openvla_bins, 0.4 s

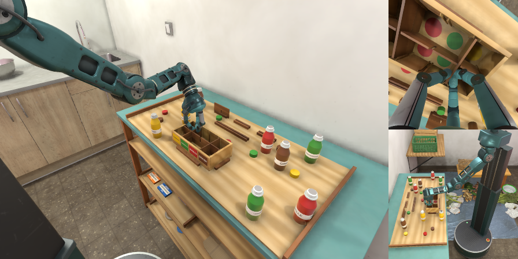R 8 -6 894, 9 85 51, -63 -35 69, 0, tips 0 -12 153, 6 3 152, -6 3 152. Base. Camera 577, -4 -82 -57

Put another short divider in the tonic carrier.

128 126 127 128 128 128 9 128 116 133 141 136 136 115 136 135 128 128 128
